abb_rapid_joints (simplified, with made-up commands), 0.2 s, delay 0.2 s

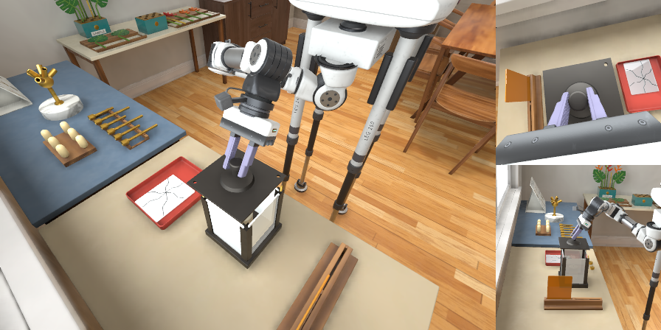R joints 62 102 -62 119 -92 92 58, 726 1 285, 52 1 -85, 2 -100 0, 31. Torso joints 537. Base. Camera 995 247 662, -55 -43 -71, -61 79 -1
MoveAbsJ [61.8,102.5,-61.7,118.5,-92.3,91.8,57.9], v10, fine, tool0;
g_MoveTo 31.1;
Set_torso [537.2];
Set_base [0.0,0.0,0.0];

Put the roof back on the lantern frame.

MoveAbsJ [62.4,99.9,-64.0,123.0,-94.9,90.8,60.8], v100, fine, tool0;
g_MoveTo 0.1;
Set_base [-0.1,0.0,0.0];
